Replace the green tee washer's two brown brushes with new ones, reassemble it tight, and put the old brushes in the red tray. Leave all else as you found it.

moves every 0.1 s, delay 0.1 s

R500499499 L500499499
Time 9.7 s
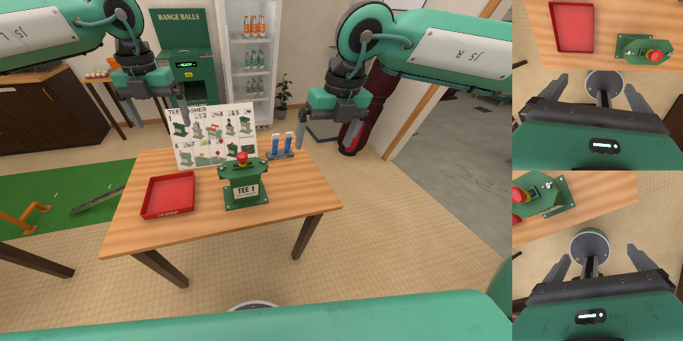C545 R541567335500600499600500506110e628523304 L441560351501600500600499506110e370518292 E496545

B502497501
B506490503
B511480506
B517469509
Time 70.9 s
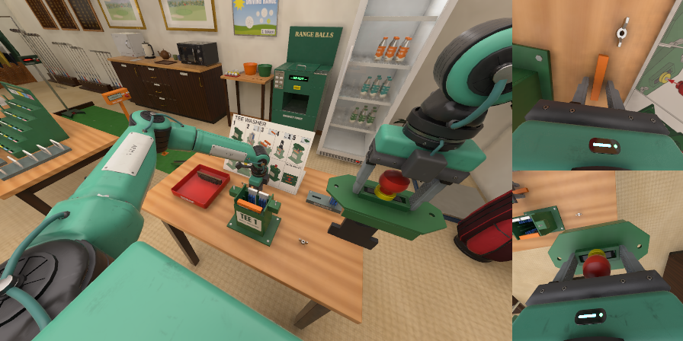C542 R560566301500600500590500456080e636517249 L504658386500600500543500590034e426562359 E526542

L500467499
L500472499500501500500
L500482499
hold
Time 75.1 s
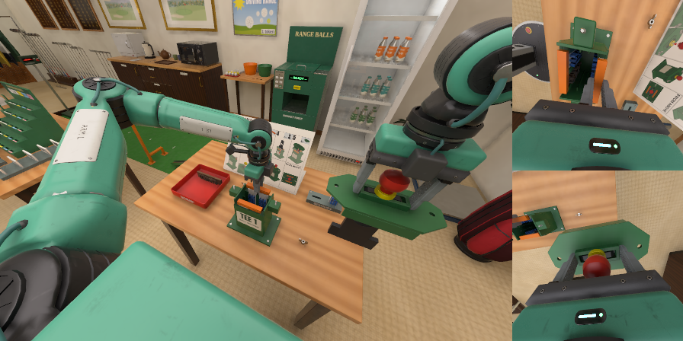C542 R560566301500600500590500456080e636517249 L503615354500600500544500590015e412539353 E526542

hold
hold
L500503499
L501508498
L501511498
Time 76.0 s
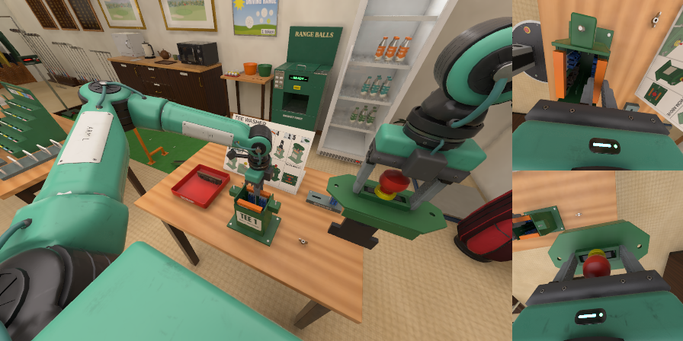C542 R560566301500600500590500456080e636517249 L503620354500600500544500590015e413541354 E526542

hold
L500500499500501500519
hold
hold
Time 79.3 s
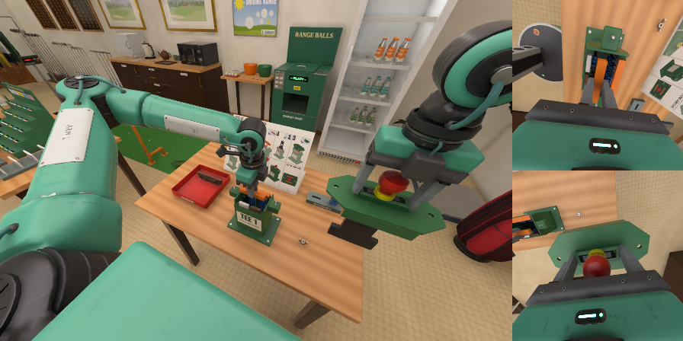C542 R560566302500600500590500456080e637518249 L499610347500600500544500590015e408537351 E526542

L525502550
L523509548
L522519545
L518532537e528515510
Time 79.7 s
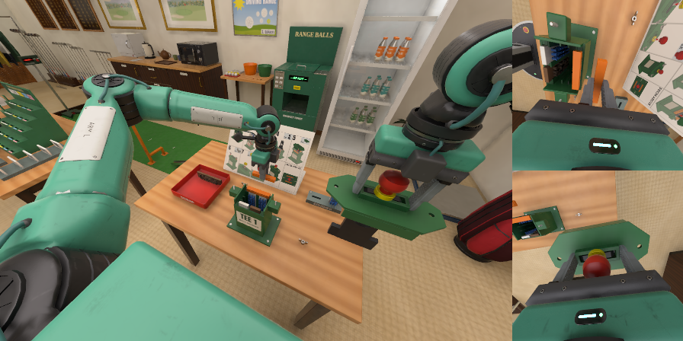C542 R560566301500600500590500456080e636518249 L510611367500600499544501590015e419539355 E526542

L513543527502500500500
L507551515
L503555505
L500557500
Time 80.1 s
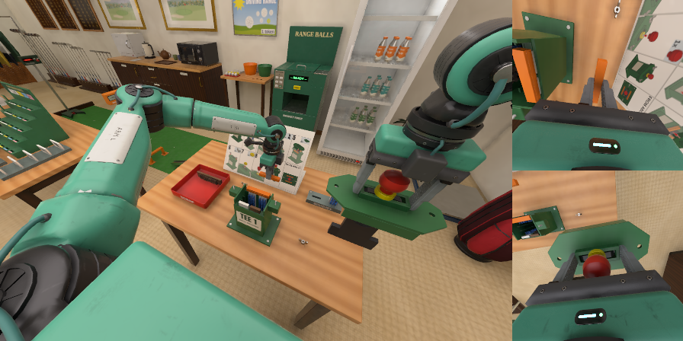C542 R560566301500600500590500456080e636517249 L516627379500600500544500590015e429546358 E526542

L499556499
L500548499e513523503
L500538499
L500525498
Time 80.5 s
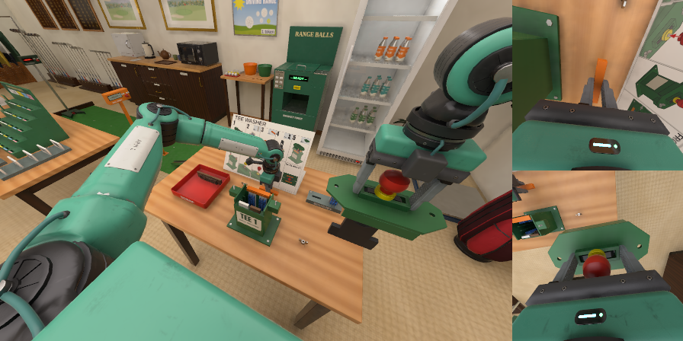C542 R560566301500600500590500456080e636517249 L516650380500600500544500590015e433557360 E526542

L499516498
L499507499
hold
hold
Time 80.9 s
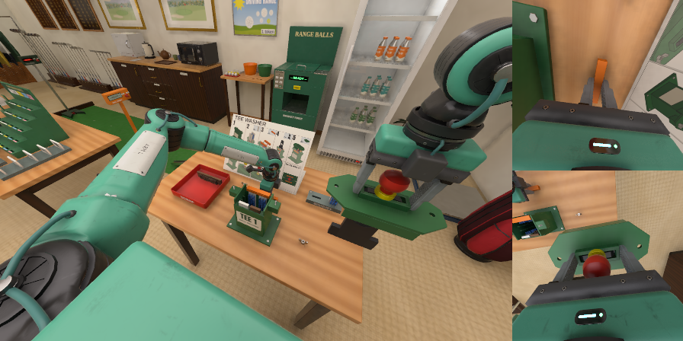C542 R560566301500600500590500456080e636517249 L516658380500600501544499590015e435561360 E526542

hold
L499500499500500500517
hold
hold
hold
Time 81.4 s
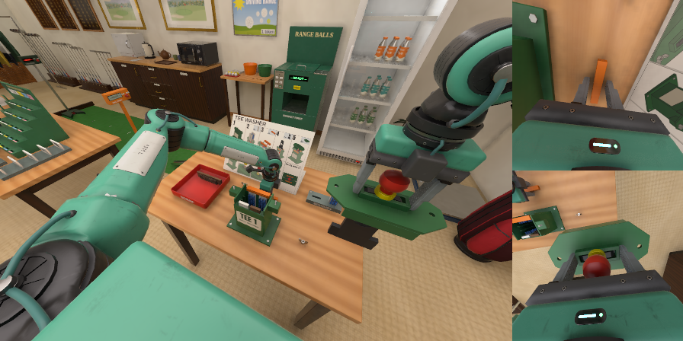C542 R560566301500600500590500456080e636517249 L516658380500600501544499590032e435561360 E526542

L500490498
L500475498
L500459499
L500448500
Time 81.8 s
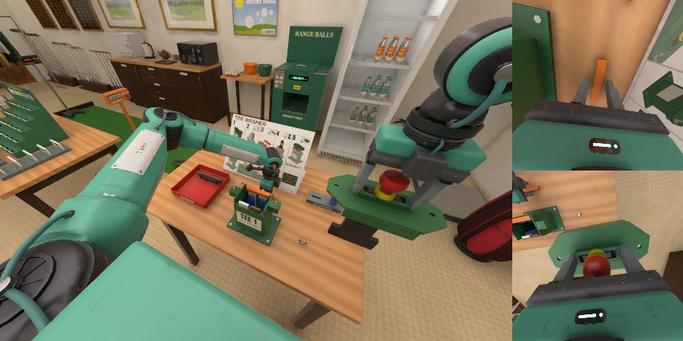C542 R560566301500600500590500456080e636517249 L516654380500600501544499590032e434559360 E526542

L500443499
L499442498e492471496
L497443493
L494445487
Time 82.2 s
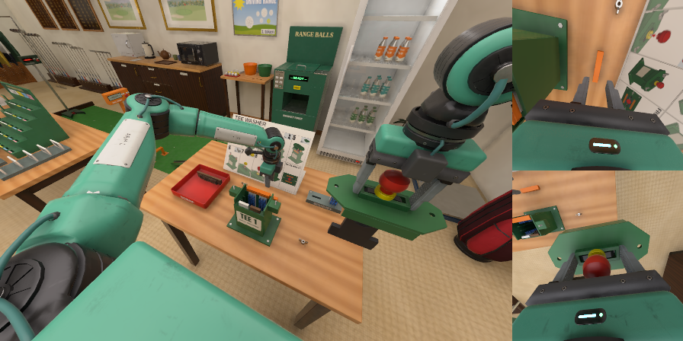C542 R560566301500600500590500456080e636517249 L516632380500600501544499590032e429549359 E526542

L488454476
L483463464
L478477454e475487490
L476489449e474491490
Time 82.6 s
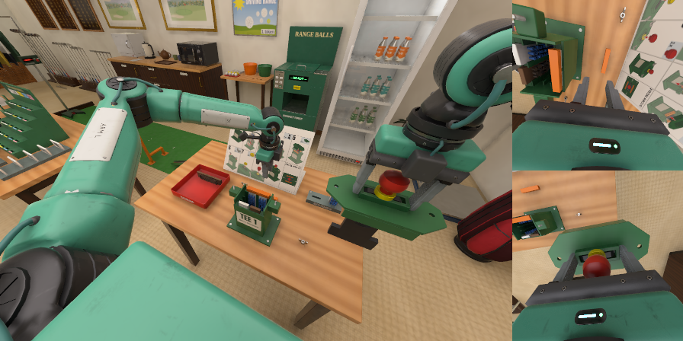C542 R560566301500600500590500456080e636518249 L511613371501600501544499590032e421539355 E526542

L475497448e476497491
L475500447e478500492
L477502451e481501493
L481502459499500500500e486501494
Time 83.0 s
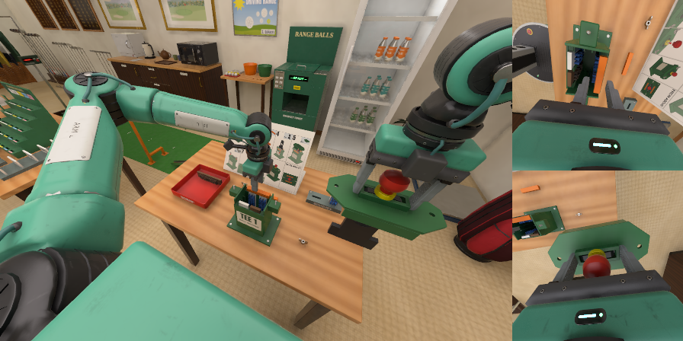C542 R560566301500600500590500456080e637518249 L501610350500600501544499590032e410537351 E526542

L487502472
L494501486
hold
hold
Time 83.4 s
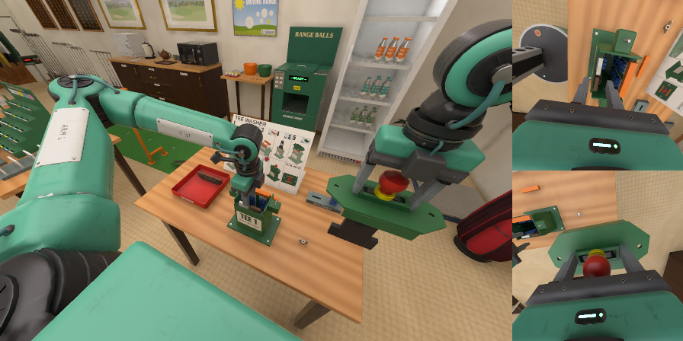C542 R560566302500600500590500456080e637518249 L495611339501600501544499590032e405537350 E526542

hold
hold
L507505495
L513511493
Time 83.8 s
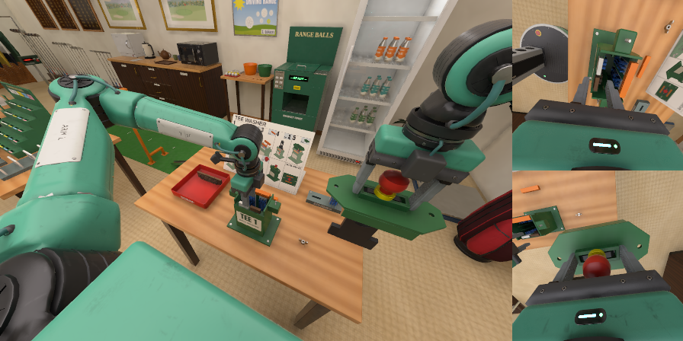C542 R560566302500600500590500456080e637518249 L495611338500600501544499590032e405537349 E526542

L514516493
L510517495
L505517497
L501515498
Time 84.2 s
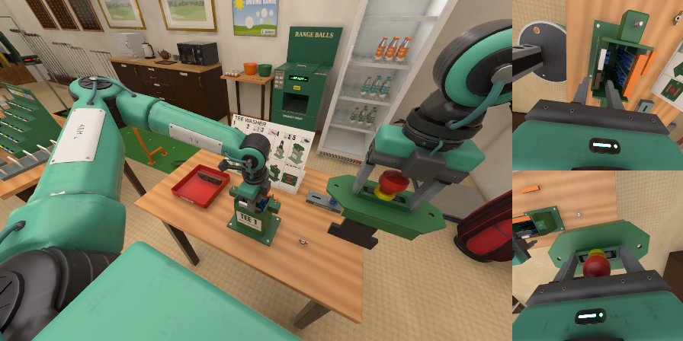C542 R560566302500600500590500456080e636518249 L500617336500600500544500590032e412539353 E526542

L500509498
hold
L500499499500500500500
hold
L500499499500500500468
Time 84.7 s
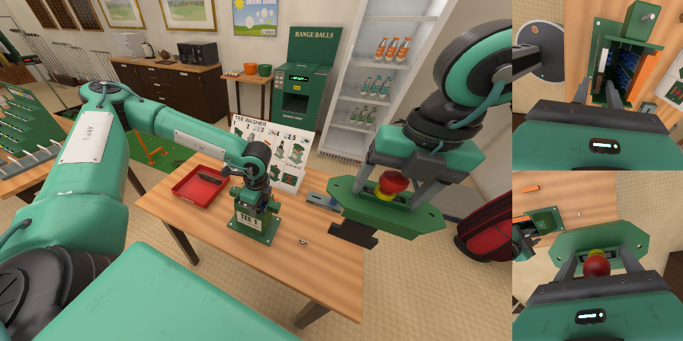C542 R560566301500600500590500456080e637518249 L501622336500600500544500590032e413541354 E526542

hold
hold
hold
L499497499
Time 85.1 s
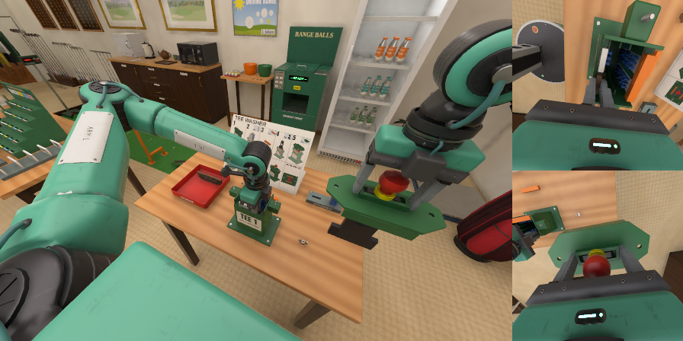C542 R560566302500600500590500456080e637518249 L501622336500600500544500590009e413541354 E526542

L499487499e498493498
L500474499e497486496
L500458499e495480493
L500448499e494477491
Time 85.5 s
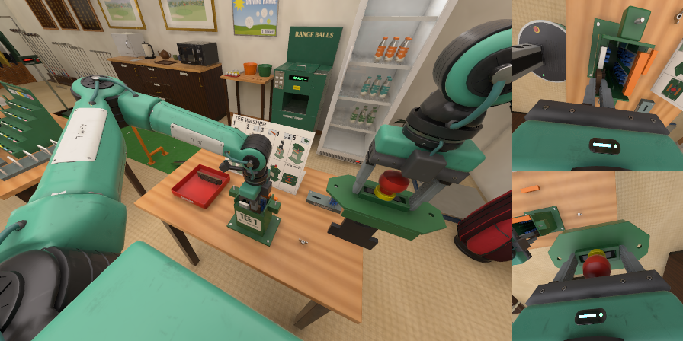C542 R560566301500600500590500456080e637518249 L501615336500600500544500590009e412539353 E526542

L500442500e494476490
L500441500e496476490
L500442500e498477490
L500444500500499501500
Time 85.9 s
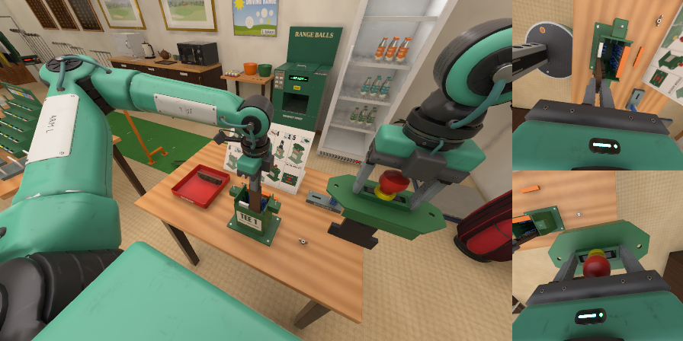C542 R560566302500600500590500456080e637518249 L501591336501600500544500590009e409529349 E526542

L494453503
L486466509
L472482518
L460493526e463515486
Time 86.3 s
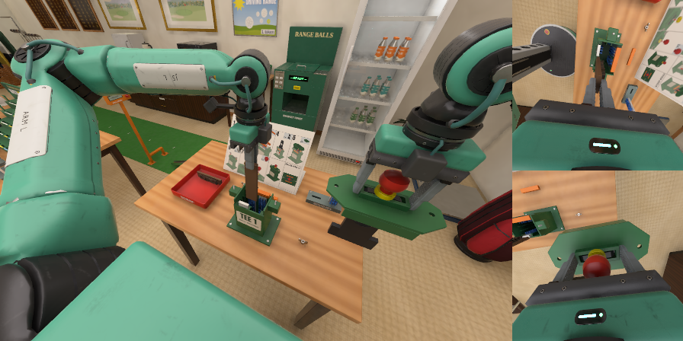C542 R560566302500600500590500456080e636518249 L497573339500600500544500590009e405523345 E526542

L453499531e459521484
L452500532500500499500e461522482
L453501532500500498500
L454502531499500497500
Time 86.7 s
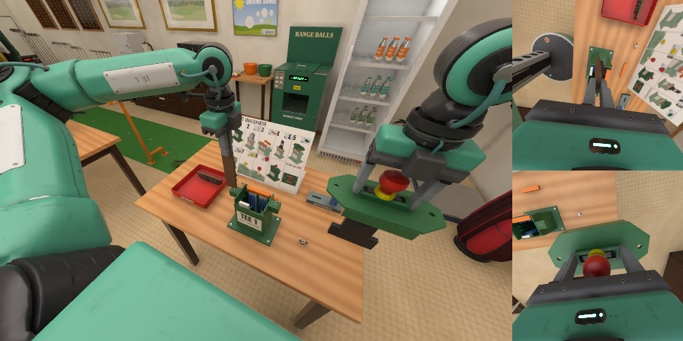C542 R560566302500600500590500456080e637518249 L478573352501600499544500590009e389531338 E526542

L454503531498500496500
L455504531498500495500
L454504531498500495500
L454503531498500496500
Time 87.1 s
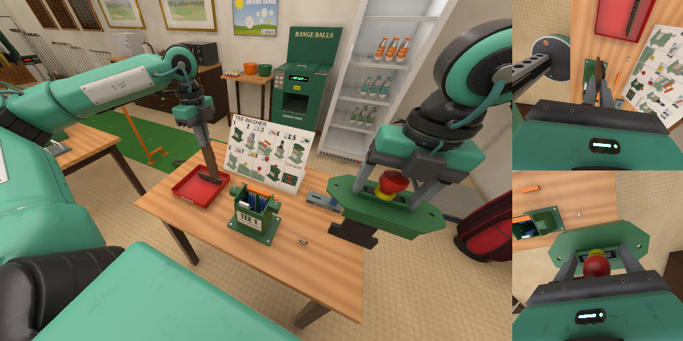C542 R560566302500600500590500456080e637518249 L459575366508600496544500590009e375542329 E526542

L454503531498500496500e485513485
L455505531498500495500e488510487
L458510530498500495500e490510489
L462519526498500494500e493512493
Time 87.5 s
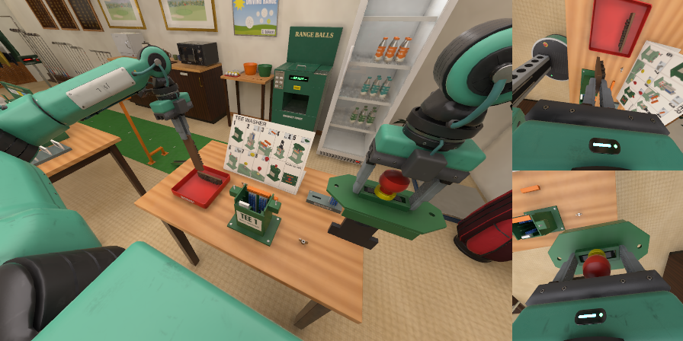C542 R560566302500600500590500456080e637518249 L439577380516598492544500590009e368549322 E526542

L473534519496500490500e493513492
L486546510494500486500
L496552502493500485500
L501552498493500486500
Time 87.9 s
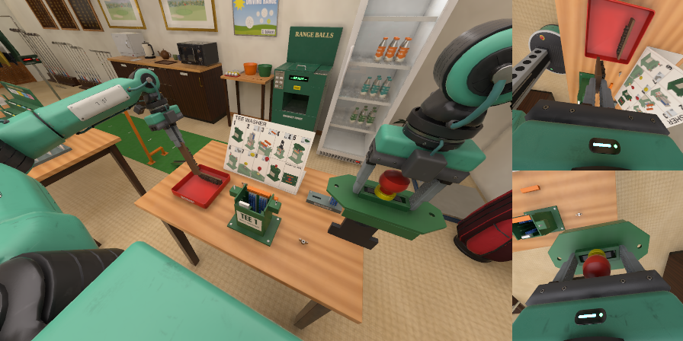C542 R560566302500600500590500456080e637518249 L430593387531594485544500590009e364554318 E526542

L503545497495500489500
L503535497496499492500
L502518497498499495500
L501505498
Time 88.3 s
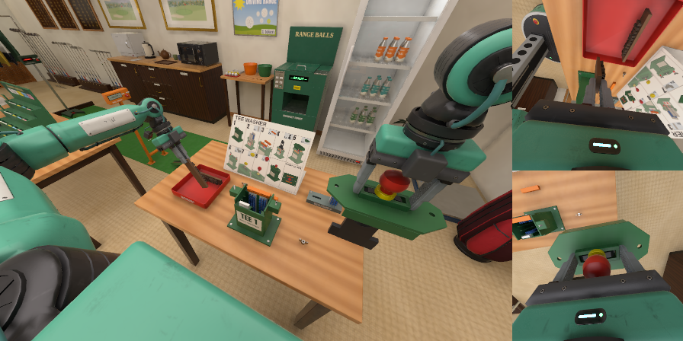C542 R560566302500600500590500456080e637518249 L431611386544587478544501590009e363558316 E526542

hold
hold
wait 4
L501498498
hold
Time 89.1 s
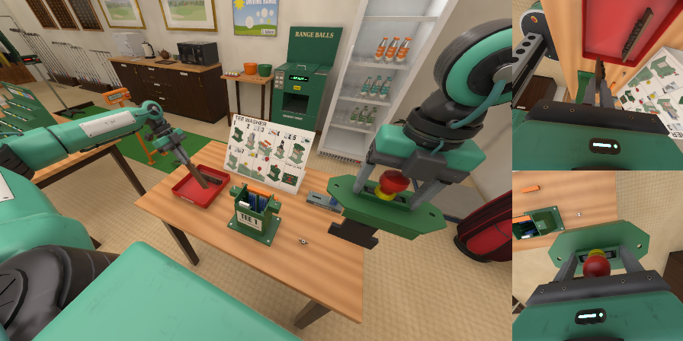C542 R560566302500600500590500456080e637518249 L431611386545587478544500590009e363558316 E526542

L501498498
hold
hold
L499513498
L499527498
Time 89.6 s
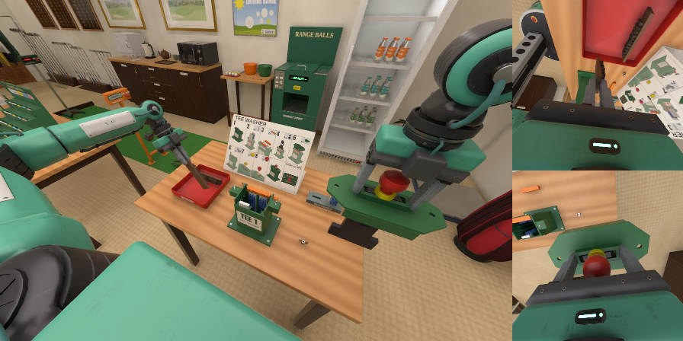C542 R560566302500600500590500456080e637518249 L431611386545587478544500590009e363558316 E526542

L499533498
L498529499
L492523502502500504500
L484520506504500508500
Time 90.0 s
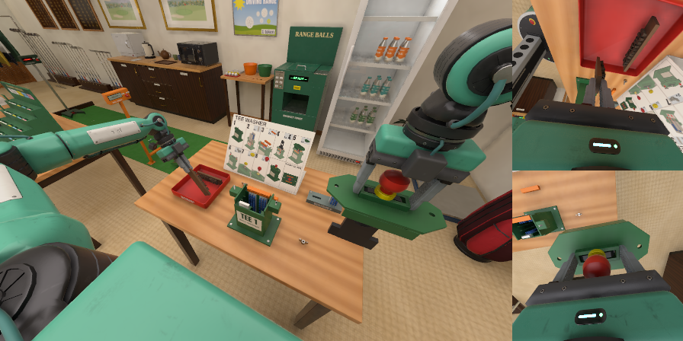C542 R560566302500600500590500456080e637518249 L430624386545586478544500590009e363559317 E526542

L476523510507501513500
L469533512509501518500e504498506
Re500498501 L472540512510500520500e506498508
L477542510510500520500e507500509
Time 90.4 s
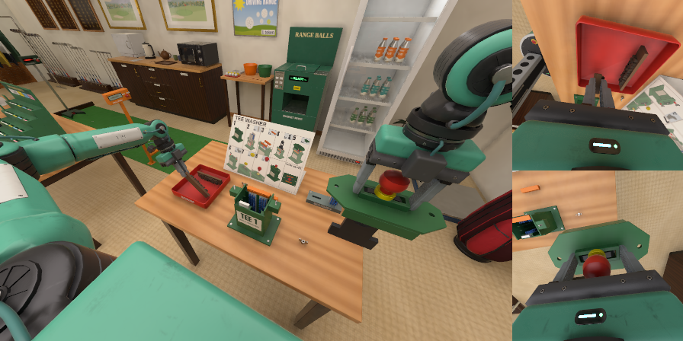C542 R560567302500600500590500456080e637518249 L421634391531594485544500590009e364560319 E526542

L485538505509500517500e508502510
L492530502507500514500
L497524500506500511500
L499521499505500510500
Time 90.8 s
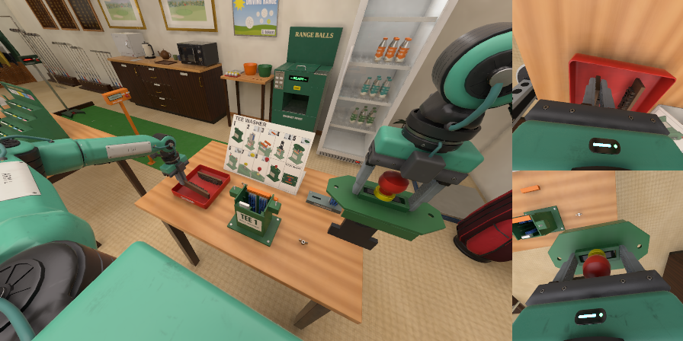C542 R560567302500600500590500456080e637518249 L415650394509599495544500590010e366560321 E526542

L500513499
L500504499
hold
hold
